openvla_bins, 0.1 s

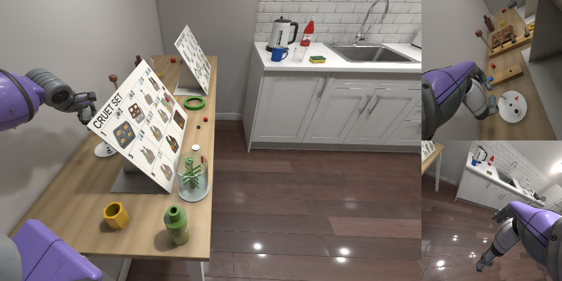R 378 -33 179, 0 74 67, 47 -59 65, 96, tips 15 -12 123, 21 106 124, 4 106 125, -13 107 122. L -403 -50 661, -1 74 67, 28 64 -71, 5, tips 18 -32 107, 18 -62 108, 7 -44 74, -10 -40 66. Base. Head 28 42. Camera 1423, 0 -74 -67

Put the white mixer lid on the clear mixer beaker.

128 128 128 128 128 128 255 128 128 128 128 128 128 128 128 128 128 128 128 130 135 134 128 128 128 13 128 128 128 128 128 128 128 128 128 128 128 128 128 128 128 128 128
